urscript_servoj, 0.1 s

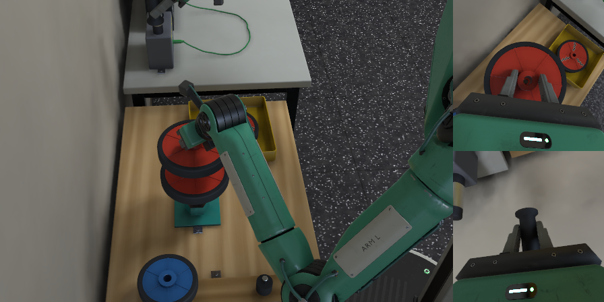R joints 96 34 -106 79 -110 38 -141, 836 -169 379, 68 25 -69, -34 94 1, 31. L joints 29 27 -30 113 -141 84 5, 616 137 263, 48 -35 -80, -59 -80 0, 41. Torso joints 763. Camera 266 918 1125, 22 -65 -73, -94 -33 0
servoj([1.6773, 0.5921, -1.8416, 1.3758, -1.9200, 0.6711, -2.4596]) # right
rq_move(184) # right
servoj([0.5106, 0.4653, -0.5167, 1.9658, -2.4620, 1.4714, 0.0917]) # left
rq_move(160) # left
set_torso([0.763])

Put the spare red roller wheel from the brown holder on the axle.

servoj([1.6777, 0.5931, -1.8416, 1.3776, -1.9216, 0.6709, -2.4580]) # right
rq_move(254) # right
servoj([0.4888, 0.4686, -0.5230, 1.9546, -2.4742, 1.4398, 0.0837]) # left
rq_move(171) # left
